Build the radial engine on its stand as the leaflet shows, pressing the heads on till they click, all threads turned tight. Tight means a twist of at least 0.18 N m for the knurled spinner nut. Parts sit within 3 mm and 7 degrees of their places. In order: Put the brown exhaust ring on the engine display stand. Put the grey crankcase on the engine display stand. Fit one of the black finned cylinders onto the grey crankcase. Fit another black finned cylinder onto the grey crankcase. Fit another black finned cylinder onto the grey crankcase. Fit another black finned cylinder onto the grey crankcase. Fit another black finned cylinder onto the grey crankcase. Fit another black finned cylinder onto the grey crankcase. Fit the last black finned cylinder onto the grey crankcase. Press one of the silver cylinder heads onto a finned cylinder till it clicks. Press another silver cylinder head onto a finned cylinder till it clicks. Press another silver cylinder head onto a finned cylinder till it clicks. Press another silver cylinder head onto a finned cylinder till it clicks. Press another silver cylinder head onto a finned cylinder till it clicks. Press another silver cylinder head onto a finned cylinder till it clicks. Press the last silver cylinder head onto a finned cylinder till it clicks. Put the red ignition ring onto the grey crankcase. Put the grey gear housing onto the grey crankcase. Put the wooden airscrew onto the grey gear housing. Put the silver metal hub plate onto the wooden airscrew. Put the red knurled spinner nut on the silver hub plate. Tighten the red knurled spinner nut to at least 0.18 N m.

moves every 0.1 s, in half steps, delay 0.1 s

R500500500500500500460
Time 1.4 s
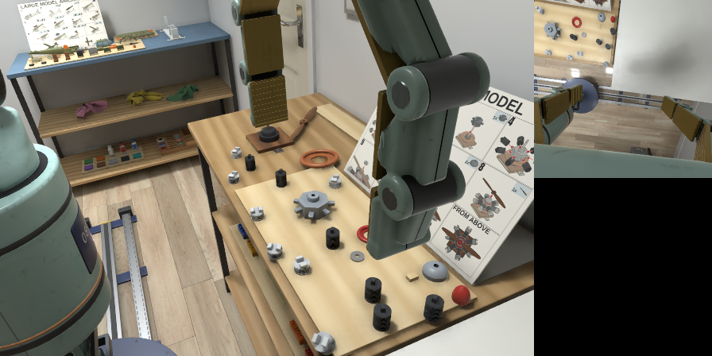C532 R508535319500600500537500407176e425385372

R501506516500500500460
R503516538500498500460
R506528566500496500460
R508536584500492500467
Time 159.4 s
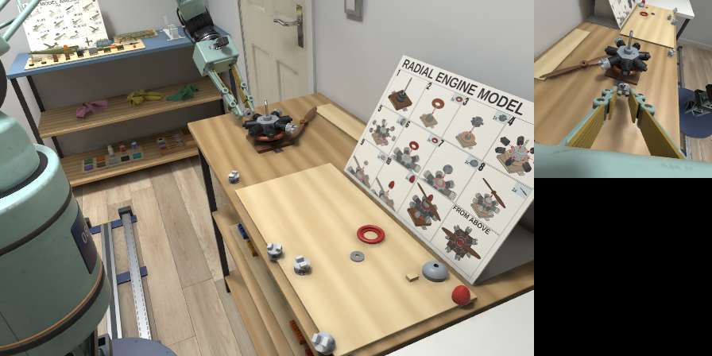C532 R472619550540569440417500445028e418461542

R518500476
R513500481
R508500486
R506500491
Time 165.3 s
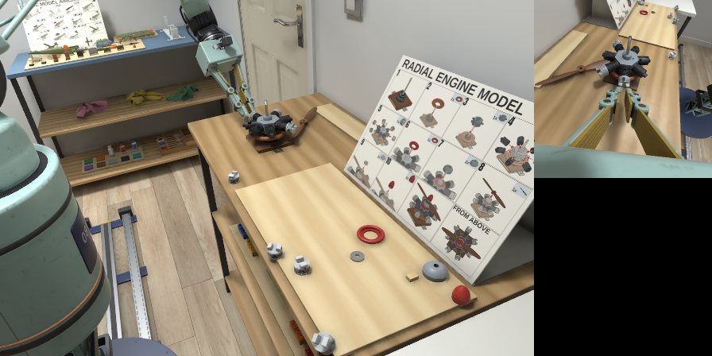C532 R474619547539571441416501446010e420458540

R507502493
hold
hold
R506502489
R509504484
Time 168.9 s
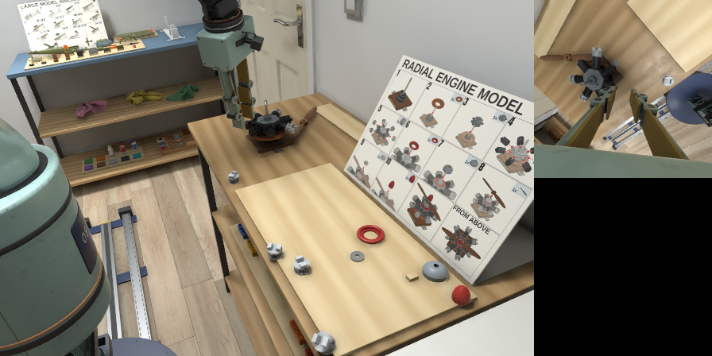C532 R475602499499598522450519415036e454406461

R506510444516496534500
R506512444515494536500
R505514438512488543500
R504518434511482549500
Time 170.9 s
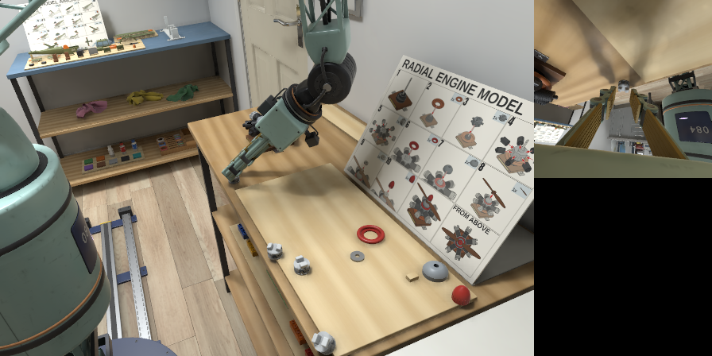C532 R470624472434570525464500407036e504450444

R494510501
hold
R500500500
hold
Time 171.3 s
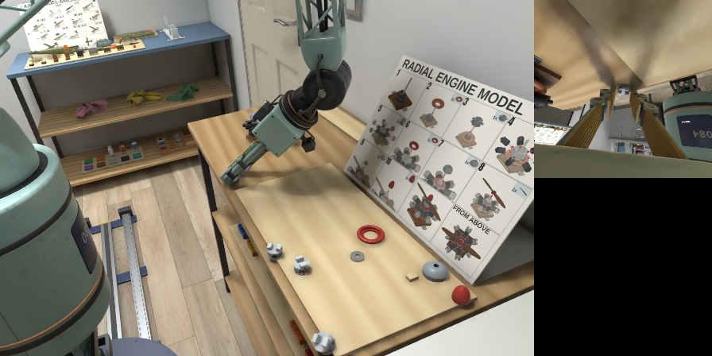C532 R469626472434571525464500407036e505450445

R500500500500500500490
hold
hold
hold
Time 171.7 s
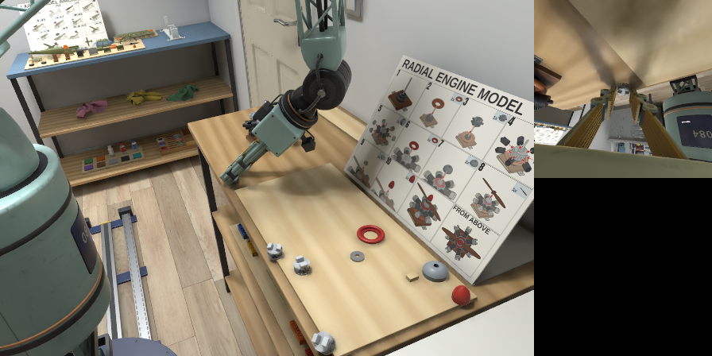C532 R469626472434571525464500407028e505450445

hold
hold
R500474502502500498500
R497450507501502494500
R487444527496506478500
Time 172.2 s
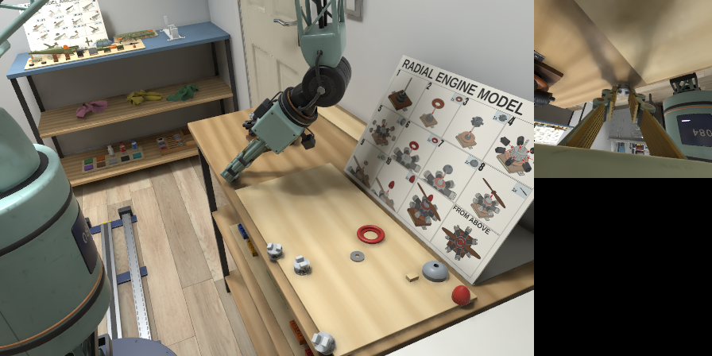C532 R469623472435571526464501407028e503449444

R479458549489508465500
R472472558486504460500
R475484553486502460500
R477492549486500460500
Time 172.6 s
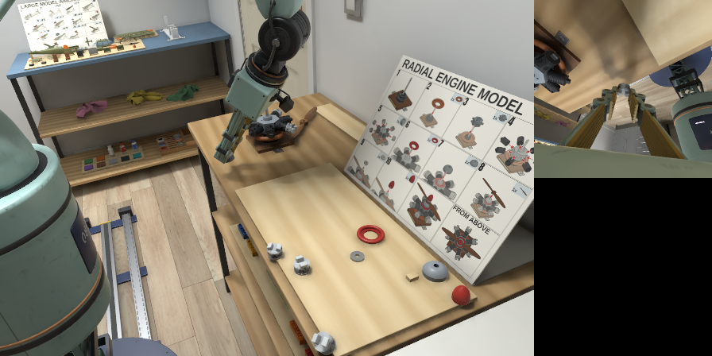C532 R464615483458588521461504408028e479424456

R476492545487498462500
R478494543487496464500
R481496540487494466500
R481496540488492468500
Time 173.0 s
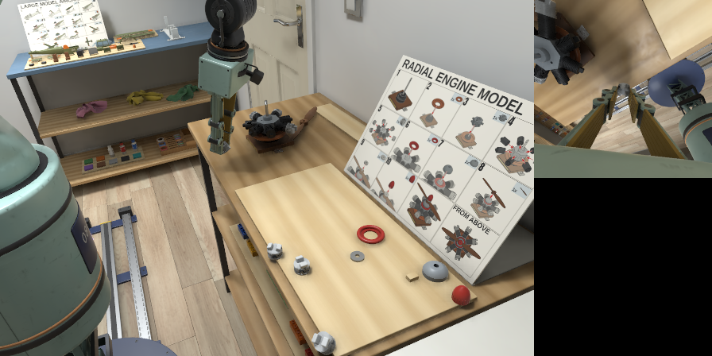C532 R460614492480597513464505407028e463416468

R483496538488492470500
R483498538488492470500
R481496538490492467500
R481498542492490467500
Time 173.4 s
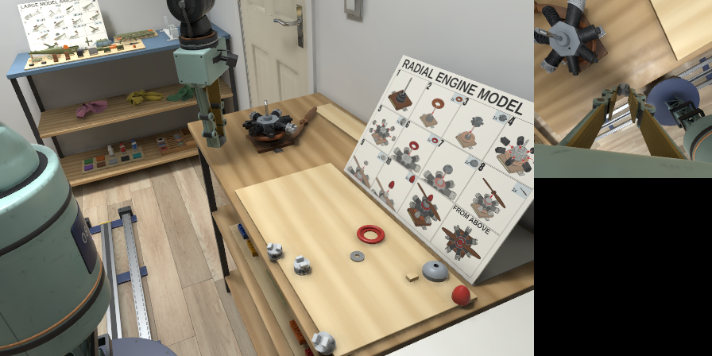C532 R455613500506600503471504404028e440412486

R481498540492490467500
R485498541493490465500
R483498540493488465500
R483500540491486465500
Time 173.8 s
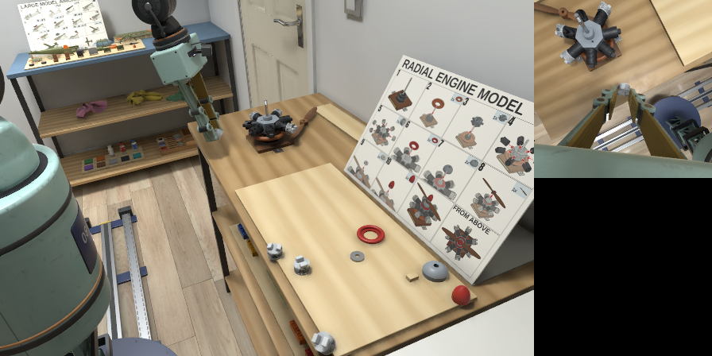C532 R452613509530595499480505402028e422415501

R483502540491488465500
R485502539491488463500
R485504541493488461500
R486508547492488459500
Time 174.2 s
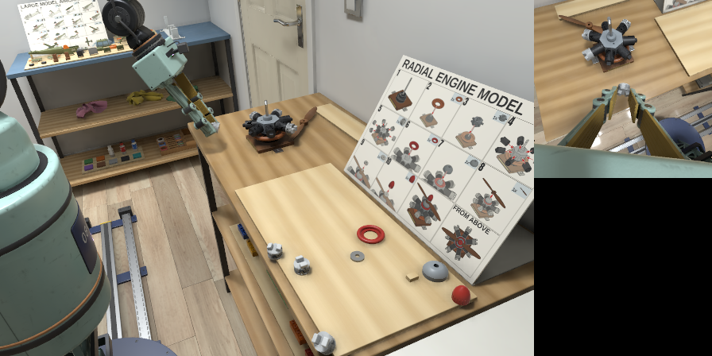C532 R448613517553585497490503401028e403424519

R491514549493490461500
R509526537494496471500
R524534520496502480500
R522526508
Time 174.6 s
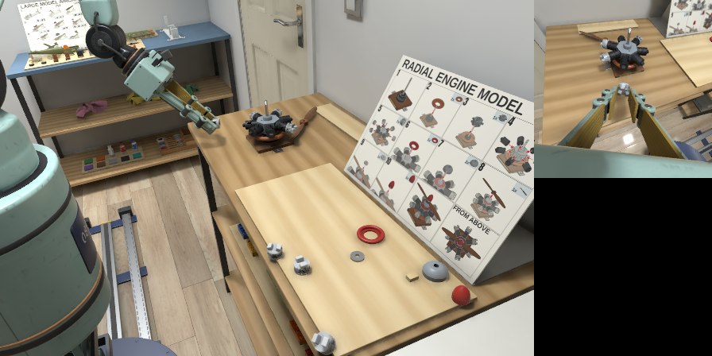C532 R450618525570571495493500400028e391439535

hold
hold
hold
R509504502500502498500
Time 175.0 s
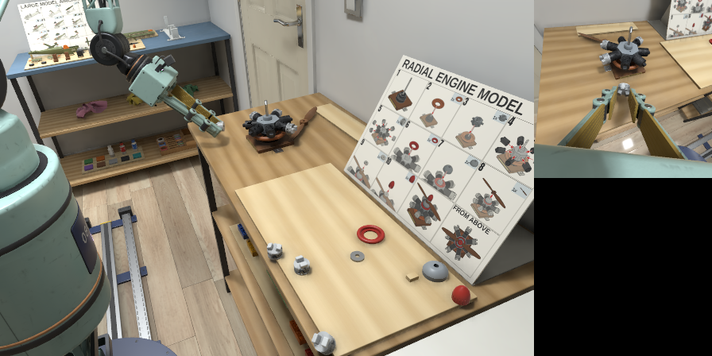C532 R451619525571570495493500400028e392441536

R519504505499502496500
R531504504
R536500497
R540500497
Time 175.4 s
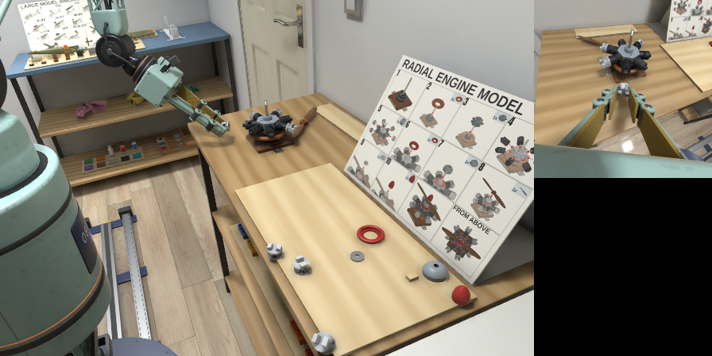C532 R455619526572569494492500400028e394443537

R538500497
R532500498
R524500498
R516500499
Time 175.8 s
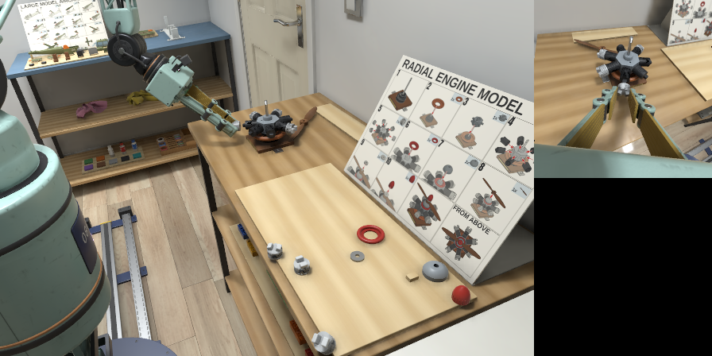C532 R463619525572569494492500400028e402443535

R512500500
R508500500
R508500500
hold
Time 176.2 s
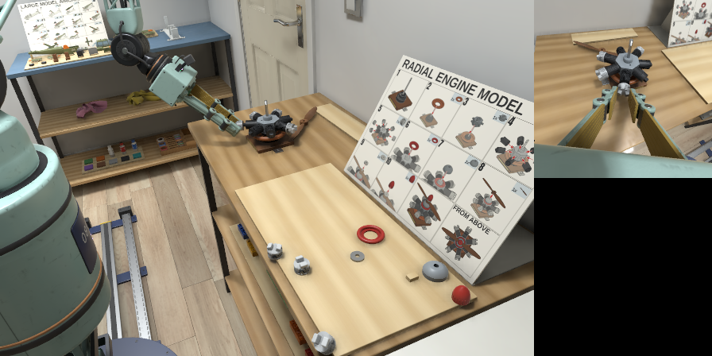C532 R465619525572569494492500400028e405443534

R506500499500500498497
hold
hold
R506500501
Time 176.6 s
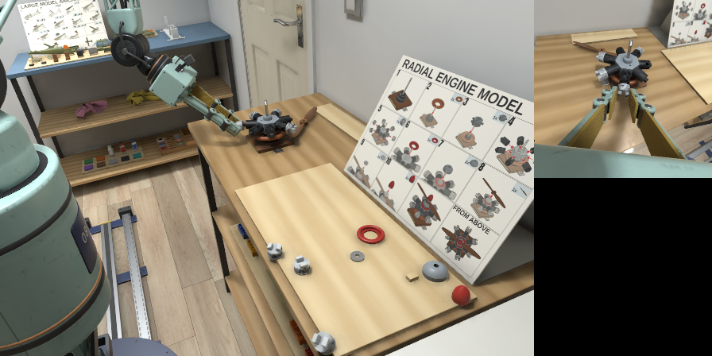C532 R465619525572569494492500400028e405443535

hold
hold
R500500500
R492500501
R478500500
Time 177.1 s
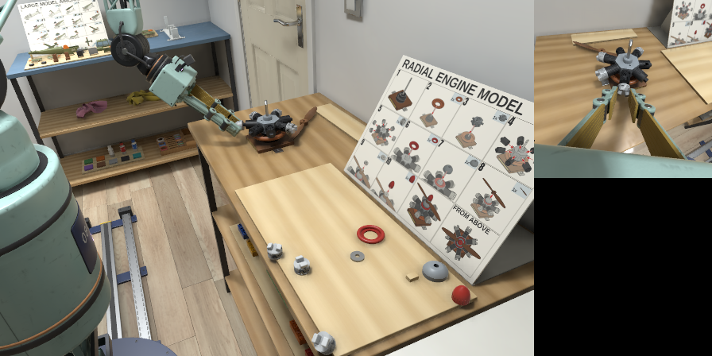C532 R464619525572569494492500400028e404443535

R464498501500500502500
R458498502
R458498502500498502500
R457500500501498504500
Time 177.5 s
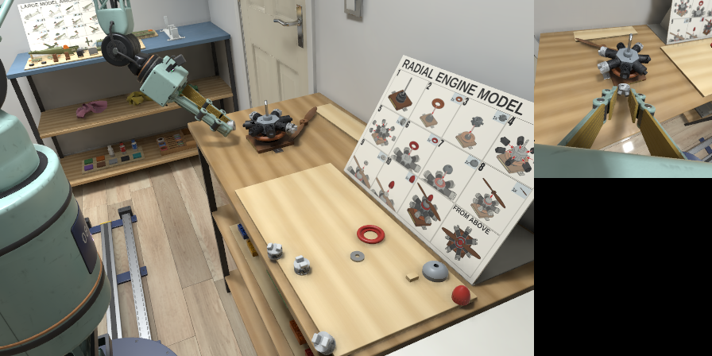C532 R456619526572569495493500400028e396442536

R461498499
R476498500
hold
hold
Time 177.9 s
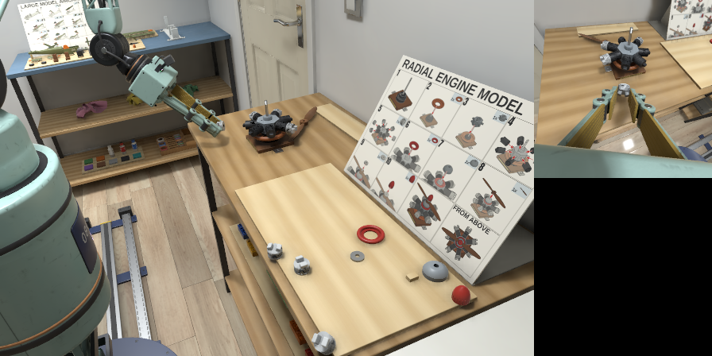C532 R450618526571570496493501400028e391441536

hold
R511502502500502502500
R521502504
R531502504
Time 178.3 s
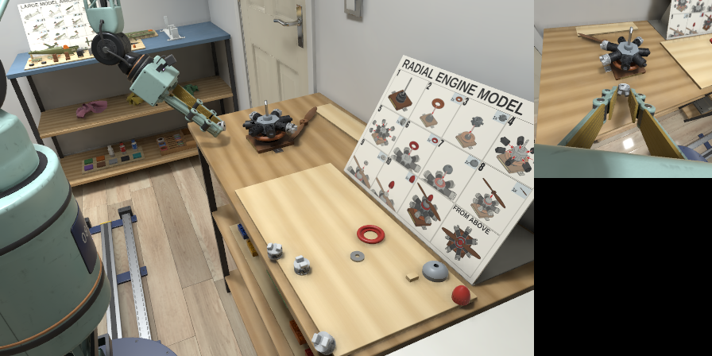C532 R453619526570571495492501400028e394441536

R535498500500502500500
R540498497
R538500497
R532500498
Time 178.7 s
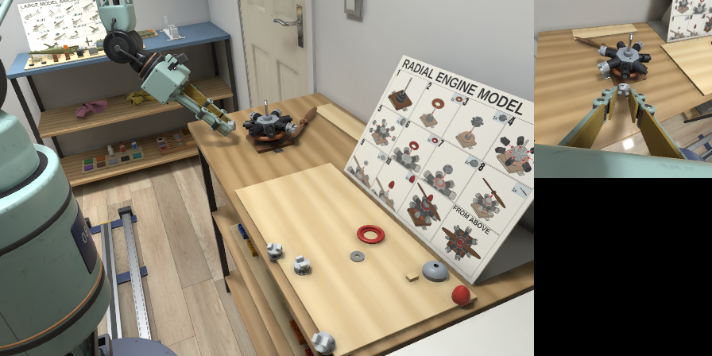C532 R461619526570571494491500400028e402441534

R522500498
R516500499
R510500500
R508500500
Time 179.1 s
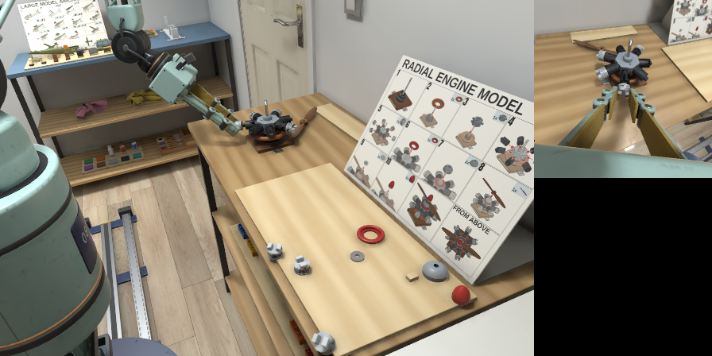C532 R464619525570571494491500400028e406441533

R508498499
R506500499
hold
hold
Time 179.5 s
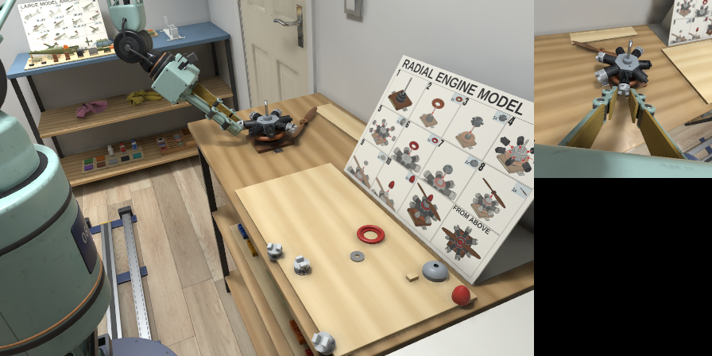C532 R465619525570571494491501400028e407441533

R502498498500498500500
R505498495500496502500
R507500495
R507500497
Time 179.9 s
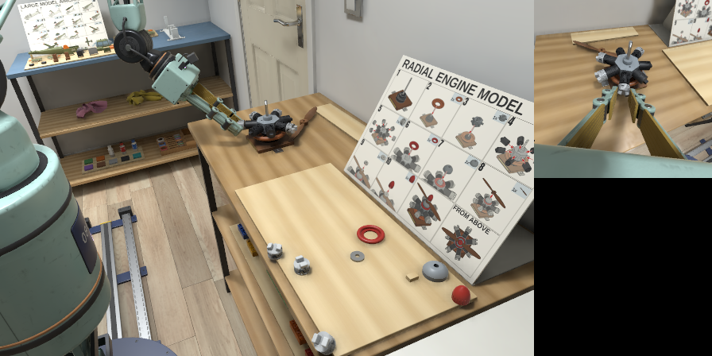C532 R466619525570572496493501400028e408440532

hold
hold
hold
R504500499500500498508
hold
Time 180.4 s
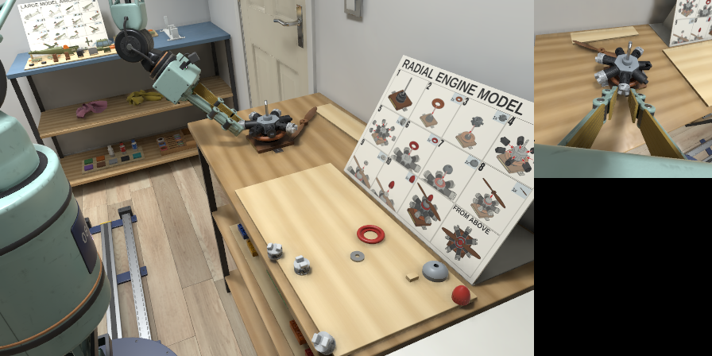C532 R466618525570572496493501400028e409440531

hold
R500500500500500500500
R490500502
R478502504
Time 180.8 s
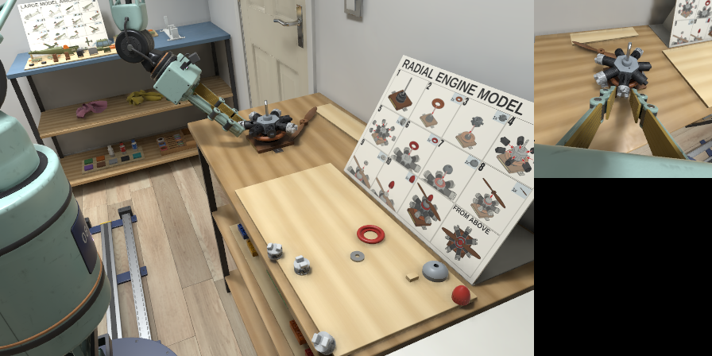C532 R467618524570571496493501400036e408440532

R470502504500502500500
R468500504
R476500502500502500500
R486500503
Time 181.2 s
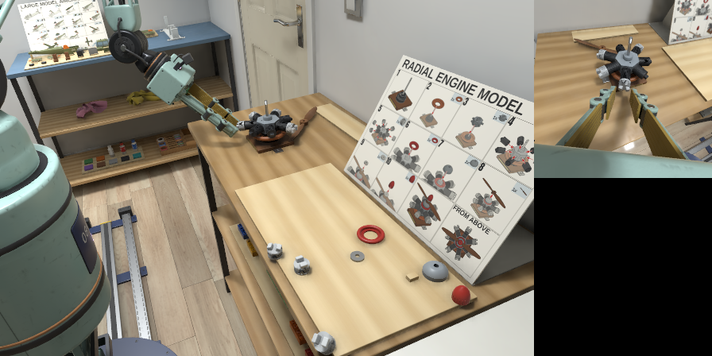C532 R461619525570571495492501400036e402441534

hold
hold
R500500500500502500474
hold
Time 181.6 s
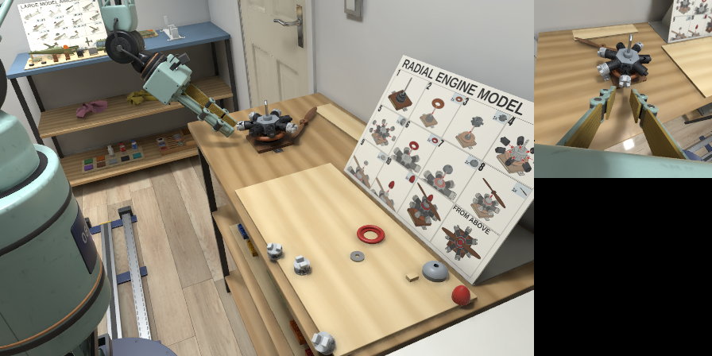C532 R460619525570571495492501400036e402441534

hold
hold
hold
hold
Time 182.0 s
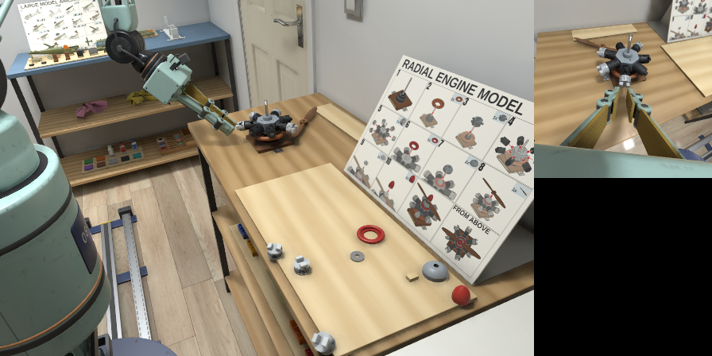C532 R460619525570571494491501400010e402441534

R502500500
R504502497
R506502497
R508500499
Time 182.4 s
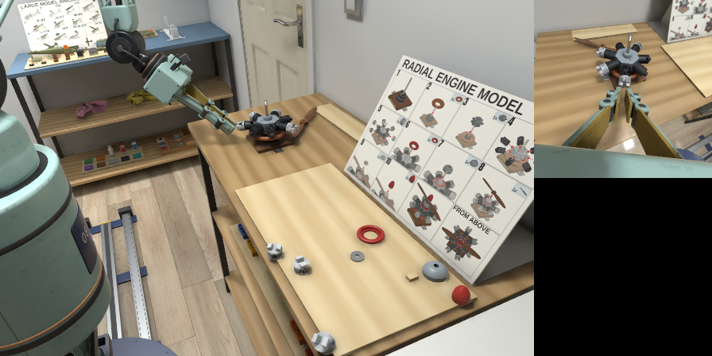C532 R460619525570571494491501400010e402441534

R508498500
R508498500
R508498500
R508500500500500500500
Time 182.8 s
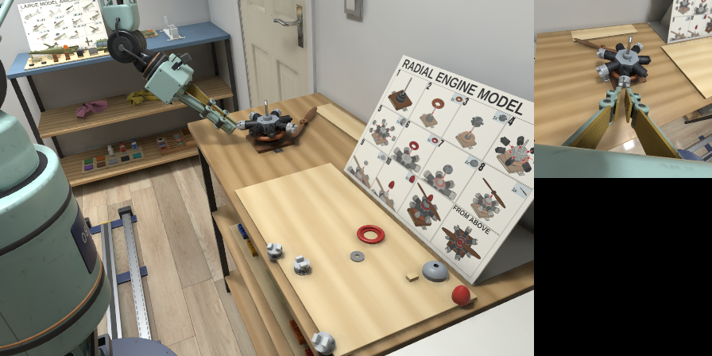C532 R461618525570571494491501400010e403440533

hold
hold
R510502500
R514502499
R516502499
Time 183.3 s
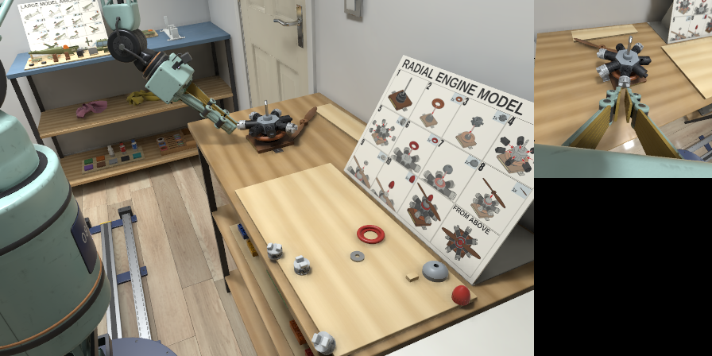C532 R461618525570572494491501400010e403440533

R516502499
hold
hold
R508502499500500500500
R504502499
